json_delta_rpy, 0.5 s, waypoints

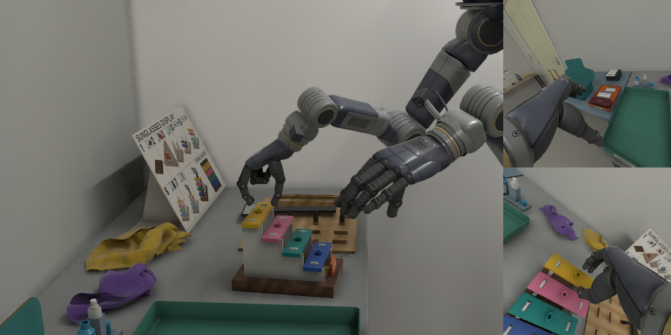R 625 -98 981, 5 0 -100, 94 -33 5, 37, tips 15 21 124, 24 73 125, 6 73 125, -10 41 66, -22 39 59. L 512 352 1099, 46 -15 -87, -80 -49 -34, 96, tips 15 12 123, 21 -106 124, 4 -106 125, -13 -107 122, -28 -104 102. Base. Camera 791 1337 1438, -10 -96 -26, -99 11 -4

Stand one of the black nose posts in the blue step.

{"right": {"position": {"x": -86.9, "y": 3.4, "z": -11.5}, "rotation": {"roll": -2.4, "pitch": -5.6, "yaw": 18.0}, "grip": 0.32, "thumb": {"thumb_x": 0.8, "thumb_y": 1.3, "thumb_z": 0.5}, "index": {"index_x": 0.0, "index_y": -1.4, "index_z": 0.5}, "middle": {"middle_x": 0.0, "middle_y": -2.3, "middle_z": 0.5}, "ring": {"ring_x": 0.0, "ring_y": 0.0, "ring_z": -1.1}, "little": {"little_x": 0.3, "little_y": 0.0, "little_z": 0.0}}, "left": {"position": {"x": -0.6, "y": -0.2, "z": 0.3}}}
